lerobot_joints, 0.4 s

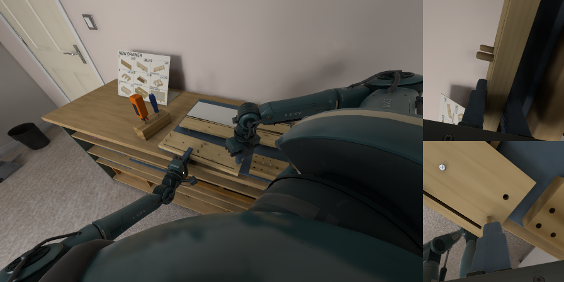R joints 81 91 -103 133 -104 74 59, 281 -349 90, -1 1 -100, -25 -97 -1, 0. L joints 52 -5 -107 57 -91 -32 66, 472 -244 44, 49 -87 0, 0 0 -100, 18. Torso joints 468. Base. Head -40 46. Camera 91 -51 547, 53 -45 -72, -64 -77 0
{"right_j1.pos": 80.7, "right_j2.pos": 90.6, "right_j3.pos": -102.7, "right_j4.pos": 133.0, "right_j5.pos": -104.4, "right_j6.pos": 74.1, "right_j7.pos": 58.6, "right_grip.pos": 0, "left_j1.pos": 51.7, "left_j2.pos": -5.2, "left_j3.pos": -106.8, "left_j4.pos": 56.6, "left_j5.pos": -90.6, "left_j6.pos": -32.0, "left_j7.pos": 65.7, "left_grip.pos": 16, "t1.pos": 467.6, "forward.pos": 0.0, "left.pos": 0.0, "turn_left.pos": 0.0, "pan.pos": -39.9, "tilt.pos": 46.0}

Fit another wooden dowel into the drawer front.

{"right_j1.pos": 86.2, "right_j2.pos": 106.2, "right_j3.pos": -107.1, "right_j4.pos": 133.5, "right_j5.pos": -100.6, "right_j6.pos": 77.1, "right_j7.pos": 42.4, "right_grip.pos": 18, "left_j1.pos": 51.5, "left_j2.pos": -5.3, "left_j3.pos": -106.6, "left_j4.pos": 56.2, "left_j5.pos": -90.9, "left_j6.pos": -31.5, "left_j7.pos": 65.9, "left_grip.pos": 0, "t1.pos": 468.4, "forward.pos": -0.2, "left.pos": 0.0, "turn_left.pos": 0.0, "pan.pos": -39.8, "tilt.pos": 46.0}
